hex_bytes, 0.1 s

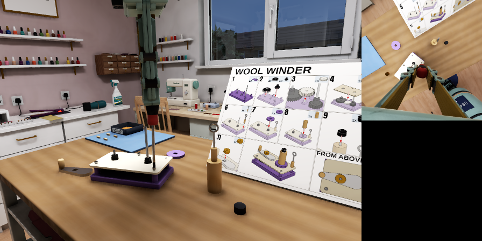R -67 49 501, 0 100 0, 21 0 -98, 31. Base. Camera 270, -1 22 98, 100 4 0

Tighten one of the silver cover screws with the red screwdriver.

8018098008038049F7FFF800800800
